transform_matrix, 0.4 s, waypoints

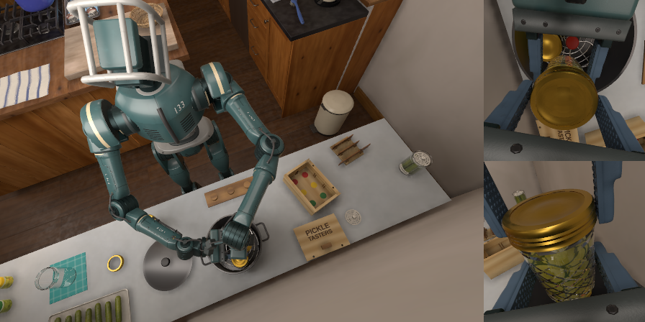R 577 98 237, 26 93 -25, 96 -27 0, 64. L 577 97 296, -1 0 -100, -92 39 1, 73. Base. Camera 670 124 1130, -42 9 -90, 35 93 -7
right matrix: 0.066 0.963 0.263 0.577 0.240 -0.271 0.932 0.098 0.969 0.002 -0.249 0.237; gripper: 0.064
left matrix: -0.395 -0.919 -0.008 0.577 -0.919 0.395 0.004 0.097 -0.001 0.009 -1.000 0.296; gripper: 0.073
base: 0.000 0.000 0.000

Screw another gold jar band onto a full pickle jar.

right matrix: 0.061 0.967 0.246 0.575 0.240 -0.254 0.937 0.098 0.969 0.002 -0.248 0.238; gripper: 0.050
left matrix: -0.465 -0.885 0.001 0.577 -0.885 0.465 0.006 0.096 -0.005 0.002 -1.000 0.298; gripper: 0.060
